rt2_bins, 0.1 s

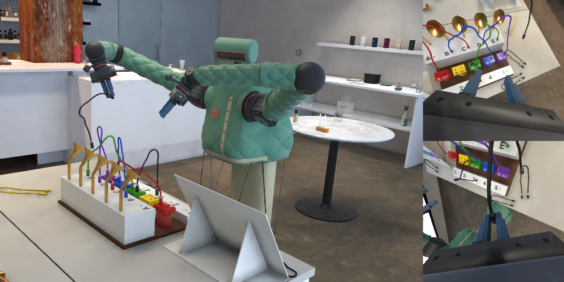R 681 -191 442, -16 39 -91, 45 -79 -42, 12. L 601 104 403, 52 -33 -79, -53 -85 0, 50. Base. Camera 1753 1642 780, -66 -71 -25, -74 67 6

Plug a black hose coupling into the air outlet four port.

0 114 134 131 134 121 130 255 125 119 130 127 126 119 139 128 128 128
